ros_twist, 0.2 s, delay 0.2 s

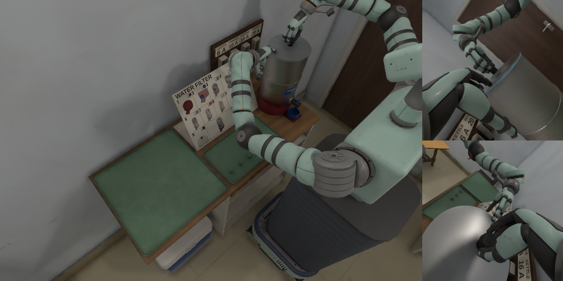R 521 -216 1188, 0 0 -100, 18 98 0, 28, tips 13 17 105, 18 59 106, 3 57 106. L 534 -100 1137, 3 -58 -82, -3 82 -58, 58, tips 12 11 103, 13 -84 105, 6 -36 62. Base. Camera 31 680 1870, 41 -37 -83, -67 -75 0

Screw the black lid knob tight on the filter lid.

right_twist: {linear: {x: -0.003, y: -0.003, z: -0.002}, angular: {x: 0.03, y: -0.02, z: -1.20}}
right_gripper: {position: 0.009}
right_thumb: {thumb_x: 0.006, thumb_y: 0.020, thumb_z: -0.006}
right_index: {index_x: 0.000, index_y: -0.007, index_z: -0.001}
right_middle: {middle_x: -0.001, middle_y: -0.009, middle_z: 0.001}
left_twist: {linear: {x: -0.003, y: 0.000, z: 0.001}, angular: {x: 0.00, y: 0.00, z: 0.00}}
left_gripper: {position: 0.043}
left_thumb: {thumb_x: 0.000, thumb_y: 0.000, thumb_z: 0.000}
left_index: {index_x: 0.000, index_y: 0.000, index_z: 0.000}
left_middle: {middle_x: 0.000, middle_y: 0.000, middle_z: 0.000}
cmd_vel: {linear: {x: 0.000, y: 0.000}, angular: {z: 0.00}}
